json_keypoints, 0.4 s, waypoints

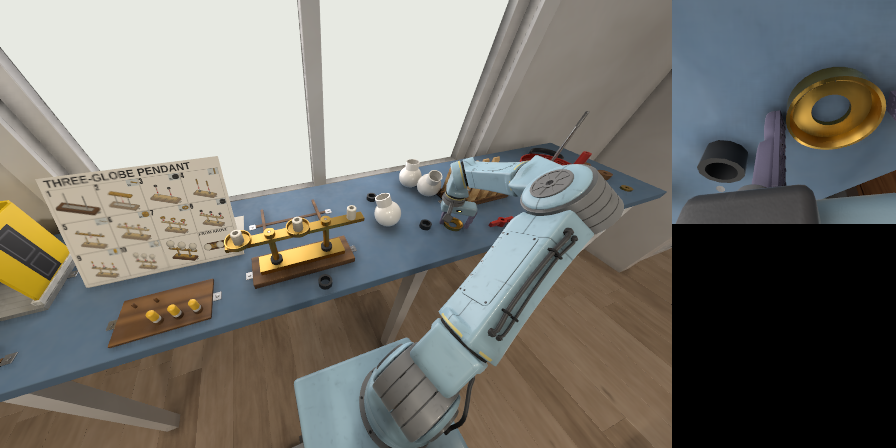R 464 -400 874, 0 0 -100, -57 -82 0, 71. Base. Camera 18 158 1429, 69 -23 -69, -32 -95 0
{"arm": {"points": [463.4, -400.0, 994.1, 489.7, -362.5, 874.1, 437.7, -437.8, 874.1]}, "base": [0.0, 0.0, 0.000]}

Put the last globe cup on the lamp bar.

{"arm": {"points": [463.5, -402.0, 994.1, 489.5, -364.4, 873.9, 436.6, -439.7, 874.2]}, "base": [0.0, 0.6, 0.000]}
